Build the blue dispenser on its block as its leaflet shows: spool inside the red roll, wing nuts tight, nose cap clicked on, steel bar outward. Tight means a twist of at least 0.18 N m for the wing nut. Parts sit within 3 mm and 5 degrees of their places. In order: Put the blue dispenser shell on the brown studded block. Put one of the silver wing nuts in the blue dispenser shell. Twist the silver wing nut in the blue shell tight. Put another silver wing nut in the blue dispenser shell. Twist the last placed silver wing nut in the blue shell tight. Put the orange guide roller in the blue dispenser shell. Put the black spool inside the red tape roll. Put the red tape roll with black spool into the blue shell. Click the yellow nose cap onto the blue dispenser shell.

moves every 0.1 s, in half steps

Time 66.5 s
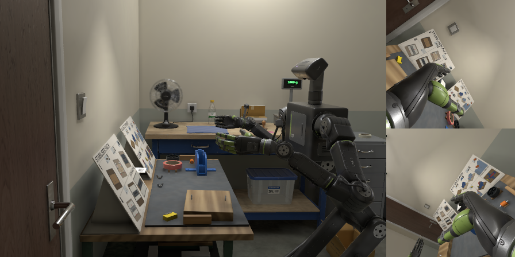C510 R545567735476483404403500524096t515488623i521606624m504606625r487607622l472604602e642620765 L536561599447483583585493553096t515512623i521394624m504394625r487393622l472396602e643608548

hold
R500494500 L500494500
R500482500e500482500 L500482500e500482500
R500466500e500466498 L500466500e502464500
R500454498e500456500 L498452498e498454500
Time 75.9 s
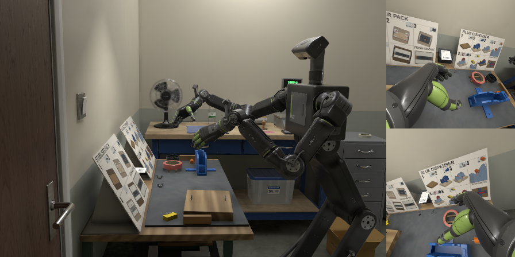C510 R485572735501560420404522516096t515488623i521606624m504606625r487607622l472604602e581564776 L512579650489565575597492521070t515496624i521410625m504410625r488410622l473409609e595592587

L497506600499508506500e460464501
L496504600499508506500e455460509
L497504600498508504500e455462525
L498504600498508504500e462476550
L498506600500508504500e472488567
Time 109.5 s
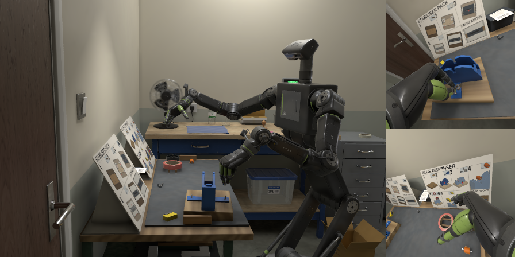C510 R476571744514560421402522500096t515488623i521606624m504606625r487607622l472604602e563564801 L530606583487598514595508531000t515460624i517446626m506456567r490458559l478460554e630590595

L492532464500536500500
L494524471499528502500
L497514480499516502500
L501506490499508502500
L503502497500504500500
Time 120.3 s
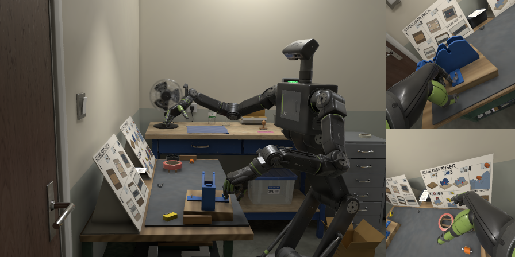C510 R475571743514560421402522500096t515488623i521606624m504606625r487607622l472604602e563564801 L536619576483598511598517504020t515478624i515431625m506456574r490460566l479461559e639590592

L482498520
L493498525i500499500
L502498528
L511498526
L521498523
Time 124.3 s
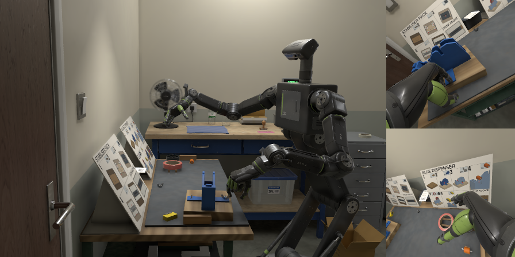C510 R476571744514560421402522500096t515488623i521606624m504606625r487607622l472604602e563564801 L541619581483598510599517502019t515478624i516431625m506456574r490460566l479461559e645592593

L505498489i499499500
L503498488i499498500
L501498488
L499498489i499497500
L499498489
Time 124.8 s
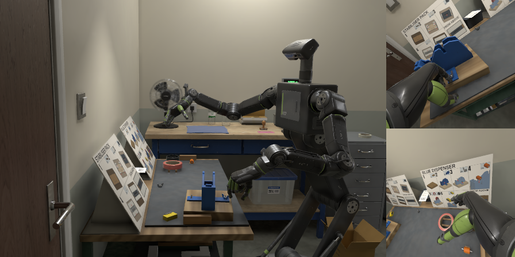C510 R476571744514560421402522500096t515488623i521606624m504606625r487607622l472604602e563564801 L541619578483598510599517503020t515478624i515431625m506456574r490460566l479461559e644591592

L498500491i499497500
L496498491i499497500
L494498492
L493498494i499496501
L493500496
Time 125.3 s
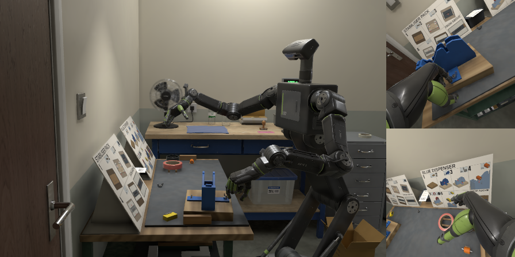C510 R476571744514560421402522500096t515488623i521606624m504606625r487607622l472604602e563564801 L540619576483598510599517503020t515478624i515430625m506456574r490460566l479461559e643590592

L493500496i499495501
L493498496
L490498497
L492500500
L491500502
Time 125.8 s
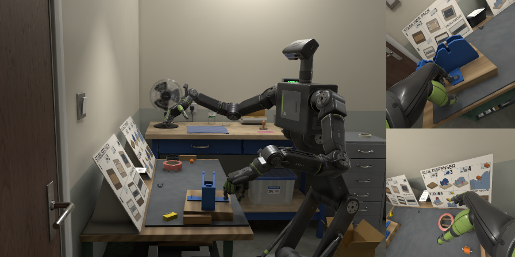C510 R476571744514560421402522500096t515488623i521606624m504606625r487607622l472604602e563564801 L537619575483598510599517503021t515478624i514428625m506456574r490460566l479461559e640590592

L491498504
L492498506i500496500
L491498508
L493498509
L493498510
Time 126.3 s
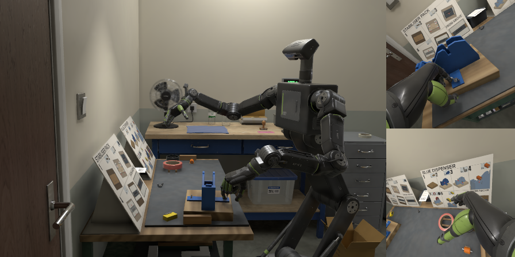C510 R476571743514560421402522500096t515488623i521606624m504606625r487607622l472604602e563564801 L535619576483598510599517503020t515478624i515429625m506456574r490460566l479461559e638590593

L492498512i501495501
L502498499
Li501494501
hold
hold
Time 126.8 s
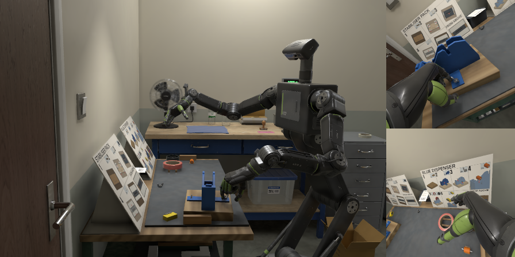C510 R476571744514560421402522500096t515488623i521606624m504606625r487607622l472604602e563564801 L535619576483598510599517503022t515478624i515426626m506456574r490460566l479461559e638590593

hold
Li500498500
L502492501498498499500t500492500i500508500
L504478499494492498500t500498500i500503499
L509468498490486497500t500495499i500507498m500500497r500500498l500500498
L506472500487478496500t500495499i500506498r500500497l501500497
L501480504487470494500t500501501i500499501m500501500r499500500l501500500
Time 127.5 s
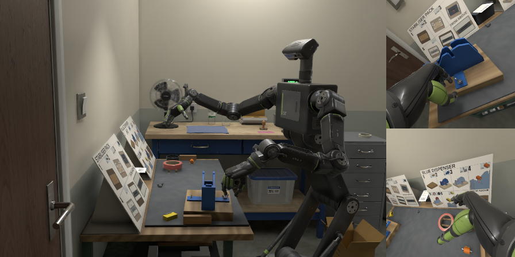C510 R476571744514560421402522500096t515488623i521606624m504606625r487607622l472604602e563564801 L535614575484599501598516512013t515472623i515433624m506456572r490460564l479461558e639590592

L493490510493466496500t500499501i500503501m500500502r500500502l500500502
L488494513499464498500t500498501i500501501
L488496513501464498500t500495500i500505500
L488496513499464498500i500504500
L488496511499464498500t500496499i500504499m500500499r500500499l500500499
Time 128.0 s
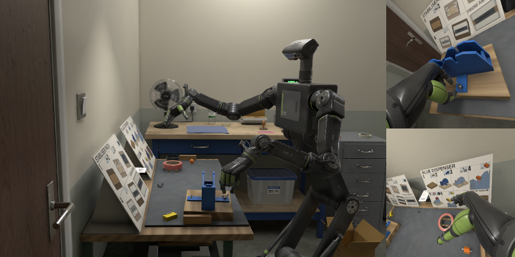C510 R475571744514560421402522500096t515488623i521606624m504606625r487607622l472604602e563564801 L532613578488599494589514544008t515469624i516436625m506456574r490460566l478461560e632594599

L491496510501464498500t500499500i500501500m499500500r499500500l501500500
L496496507501464498500t500497499i500503499
L499498504501464498500t500496499i500504499m500500498r500500498l500499498
L502500501501464498500t500501500i500499500m501500500r500500499l500500499
L502498501501464498500t500499500i500500501r501500500l500500501
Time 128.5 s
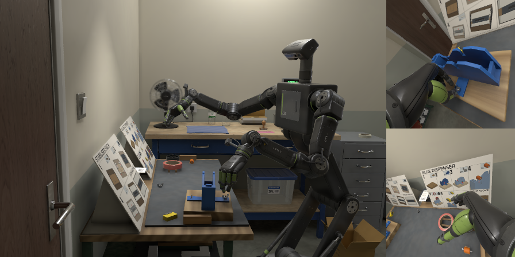C510 R475571744514560421402522500096t515488623i521606624m504606625r487607622l472604602e563564801 L531612580491599492569512572002t515465623i516441624m506456573r490460564l479460558e624596606

L502498501501464498500t500498500i500502500m500500498r500500499l500500499
L502498501501464498500t500496499m500500497r500500497l501500497
L500498500501464498500t500503501i500499500m499500501r500500501l500500501
L502498501501464498500r500500502l500500502
L502498501501464498500t500504501m500500502r500500502l500500502
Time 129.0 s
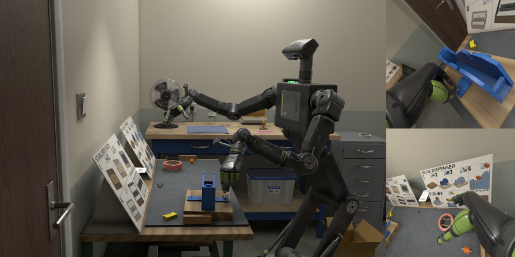C510 R475571744514560421402522500096t515488623i521606624m504606625r487607622l472604602e563564801 L531612580496599491541510591003t515466624i516440625m506456573r490460565l479461559e615596613

L502498499502464499500m500500501r500500501l500500501
L502498499502466501500
L502498501500468500500
L502498501501476498500
L502498499501484498500
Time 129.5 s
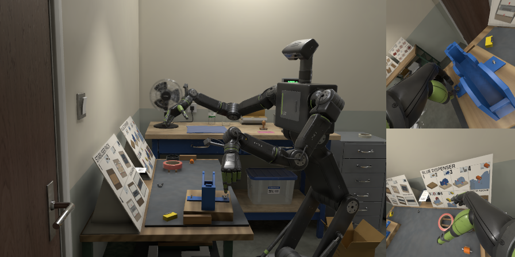C510 R475571744514560421402522500096t515488623i521606624m504606625r487607622l472604602e563564801 L531612580499600492512508599005t515467624i516439625m506456574r490460566l478461560e607593618

L502498499500492500500
L502500499500496500500
hold
L502498499
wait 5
L503498497
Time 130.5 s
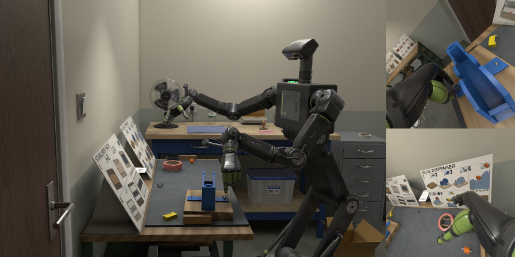C510 R475571744514560421402522500096t515488623i521606624m504606625r487607622l472604602e563564801 L531612580499600492508508599005t515467624i516439625m506456574r490460566l478461560e606592619

hold
hold
L504510499
L504520501
L504522501
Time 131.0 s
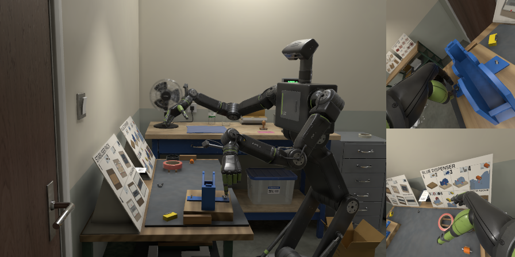C510 R475571744514560421402522500096t515488623i521606624m504606625r487607622l472604602e563564801 L531615580500600492507508599005t515467624i516439625m506456574r490460566l478461560e607593619

L502516499499502502500
L502508499500514500500
L504502499500528500500
L505498497499534502500
L503498497499534502500
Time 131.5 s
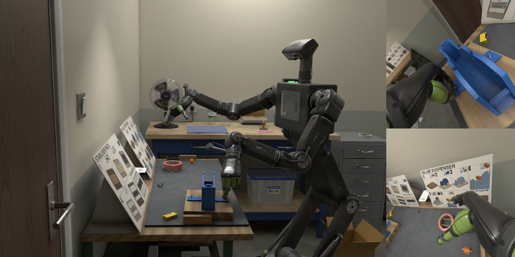C510 R475571744514560421402522500096t515488623i521606624m504606625r487607622l472604602e563564801 L531617580498600491525509597005t516468624i516439625m506456574r490460566l478461560e612596617

L503498497499534502500t499500500
L503498497499534502500e532504474
L505498497499534502500
L505500497499534502500
L505500495499534502500t497498499
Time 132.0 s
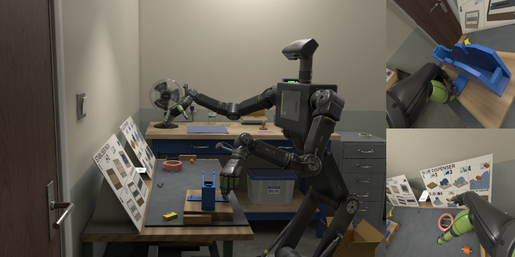C510 R475571744514560421402522500096t515488623i521606624m504606625r487607622l472604602e563564801 L531617580494599491554510584007t518469625i516438625m506456574r490460566l478461560e621597611

L504498495499534502500t495498499
L503500497499534502500i500501500
L504500495499534502500t493497499
L504498495499534502500t494498499
L504498495499534502500t496494498i501506498m500500498r500500499l501500499
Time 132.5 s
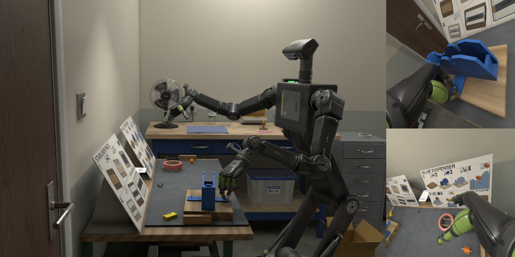C510 R476571744514560421402522500096t515488623i521606624m504606625r487607622l472604602e563564801 L531617580491599493577512562007t519469624i515437626m506456574r490460566l478461560e628597605

L504500495499534502500t497494498i501507498m500500497r500500497l501500497
L504498495499534504500m500500497
L503498497499534504500t495494499m500500497r500500497
L501498496499536502500m500500497r500500497l500500498
L501498496501536502500
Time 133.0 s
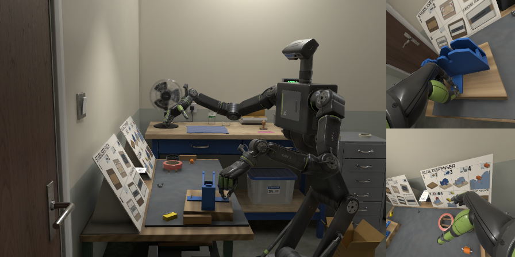C510 R476571744514560421402522500096t515488623i521606624m504606625r487607622l472604602e563564801 L531617579487599495593514535006t522468624i515438625m506456570r490460562l479461556e633594598

L501498498501534502500m500500497r500499498l500499498
L501498498499522502500
hold
Lm500500499r499499499l500499499
Lt492495499i501505499
L502500501500500500500t494496499
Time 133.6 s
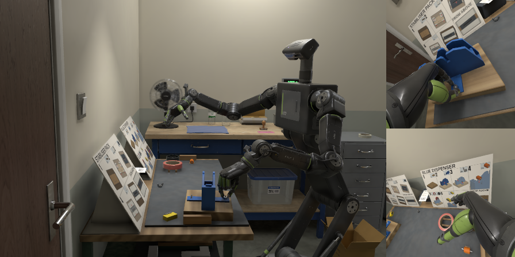C510 R476571744514560421402522500096t515488623i521606624m504606625r487607622l472604602e563564801 L531617579486599497597514520006t524468624i515438625m506456567r490459559l478459554e635591595

L502498501500490500500t493497499i500504499m500500501r500500501l500501501
L502498501500480500500t493500500i500501500m500501504r500500502l501502503
L502496501501472498500t493501500i500499500m500500504r500503504l500501502
L502488501501468498500t492501500r500502504l500500502
L502462501500472500500t491501500i500499500m500500502l500500502
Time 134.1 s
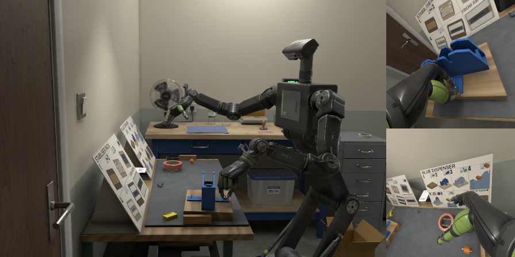C510 R475571744514560421402522500096t515488623i521606624m504606625r487607622l472604602e563564801 L531616580488599495591513540008t520470625i515437626m506456571r490461563l478460556e632594599

L502430499500482500500t492500499i500499499m500500502r500500502
L502408499501492498500m500500502
L501400498t501500500i500500499m500500502r500499501l501500502
L501394498500500500500i500500501r500499501
L502398499i500500501m500500501
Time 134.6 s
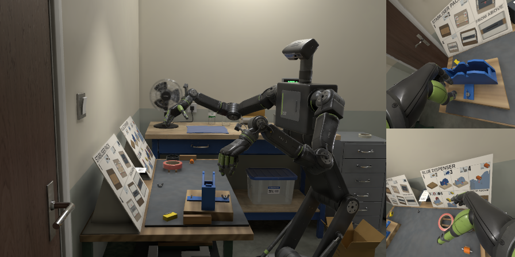C510 R475571744514560421402522500096t515488623i521606624m504606625r487607622l472604602e563564801 L531593579488599494587513548009t514470624i515437625m507456574r490460565l479461559e624587595

L502420499
L502444499
L502470499
hold
hold
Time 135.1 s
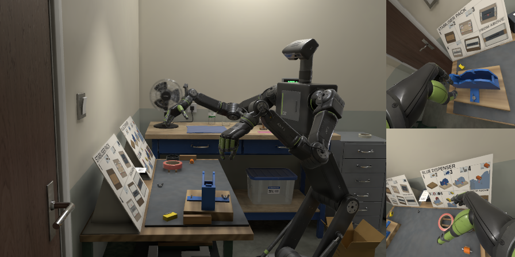C510 R475571744514560421402522500096t515488623i521606624m504606625r487607622l472604602e563564801 L531580579488599494587513548009t515470624i515436626m507456574r490460566l479461560e619582593

hold
B501502499
B506510494
B513520488
B519530482
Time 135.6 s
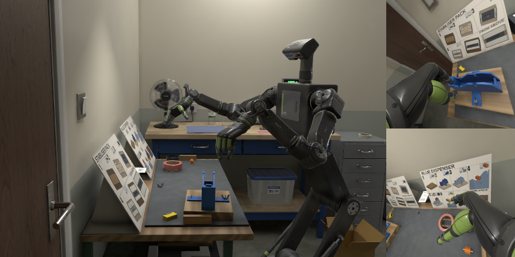C510 R475571743512560421402522502096t515488623i521606624m504606625r487607622l472604602e563564797 L527579577488599494588513545009t515470624i515436626m507456574r490460566l479461560e616582589

B524539477
B529546473
B533551469
B534553468
B535553467
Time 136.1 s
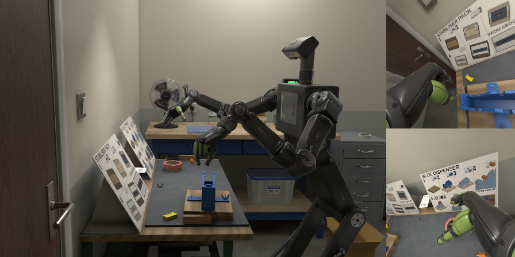C510 R472571729503560420403522513096t515488623i521606624m504606625r487607622l472604602e566564776 L505580558488599496593513535009t515470624i515436626m507456574r490460566l479461560e596582564

B534552468
B531548470
B528543474
B523535479
B516527484
